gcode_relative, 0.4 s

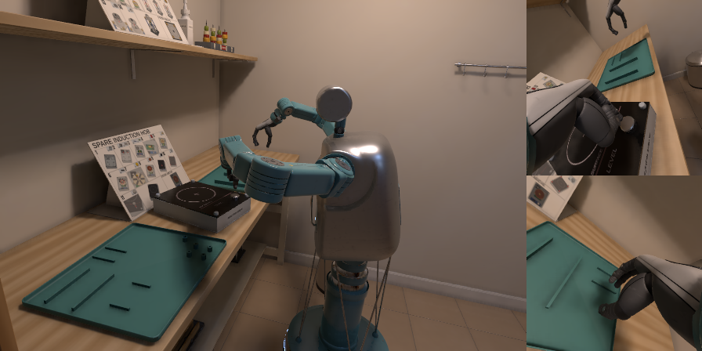R 502 -318 173, 0 0 -100, 99 -17 0, 46, tips 15 17 124, 24 78 126, 6 78 126. L 453 166 119, -4 -16 -99, -53 84 -12, 0, tips 21 -44 80, 17 -47 124, 6 -44 75. Base. Camera 57 1163 529, 26 -91 -32, -95 -30 6

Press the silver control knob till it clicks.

T2 G91 G1 X12.9 Y41.2 Z44.3 A5.1 B-1.0 C18.1 S0.0
